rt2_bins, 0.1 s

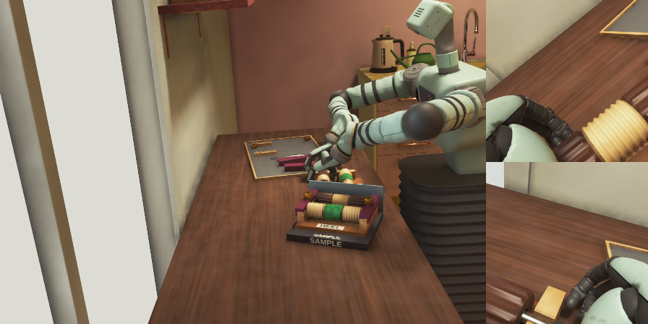R 484 38 26, 6 53 -85, 99 -12 -1, 8, tips 15 25 91, 15 54 91, 5 37 62. L 478 180 42, -1 -21 -98, -100 6 0, 37, tips 13 -14 105, 17 -63 105, 3 -63 105. Base. Camera 598 1672 625, 8 -95 -31, -100 -5 -8

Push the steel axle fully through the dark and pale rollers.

0 128 126 128 127 127 128 229 128 128 128 128 128 128 128 128 128 128 128 128 128 128 128 186 128 128 128 128 128 128 128 128 128 128 128 128
